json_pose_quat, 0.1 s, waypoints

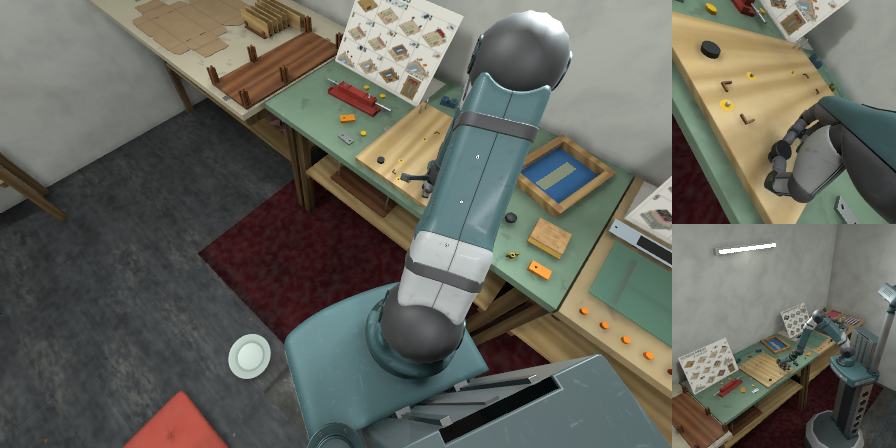R 427 -293 13, 0 0 -100, 75 -66 0, 10, tips 17 29 107, 18 63 108, 6 44 66. Base. Camera -9 168 764, 48 -19 -86, -35 -94 1
{"arm": {"position": [0.427, -0.293, 0.013], "rotation": [0.001, 0.911, 0.413, 0.000], "gripper": 0.010, "thumb": [0.017, 0.029, 0.107], "index": [0.018, 0.063, 0.108], "middle": [0.006, 0.044, 0.066]}, "base": [0.000, 0.000, 0.000]}

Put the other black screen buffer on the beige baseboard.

{"arm": {"position": [0.428, -0.295, 0.012], "rotation": [0.002, 0.913, 0.407, 0.002], "gripper": 0.006, "thumb": [0.017, 0.030, 0.106], "index": [0.018, 0.060, 0.107]}}
